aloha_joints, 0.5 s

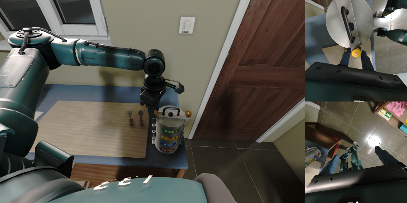R joints 165 92 -134 127 -72 116 -111, 280 -380 379, 0 1 -100, -48 -88 -1, 110. L joints 100 43 -102 113 95 -82 -27, 415 158 246, 0 0 -100, -100 10 0, 31. Torso joints 478. Base. Head 23 43. Camera 106 33 611, 67 29 -68, 39 -92 0
[1.753, 0.755, -1.788, 1.969, 1.655, -1.432, -0.474, 0.29, 2.873, 1.613, -2.332, 2.219, -1.249, 2.017, -1.940, 1.00, 0.478, 0.000, 0.000, 0.000, 0.401, 0.750]

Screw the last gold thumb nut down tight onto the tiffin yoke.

[1.758, 0.751, -1.794, 1.963, 1.665, -1.431, 0.568, 0.29, 2.873, 1.612, -2.333, 2.218, -1.250, 2.016, -1.940, 1.00, 0.479, 0.000, 0.000, 0.000, 0.398, 0.749]
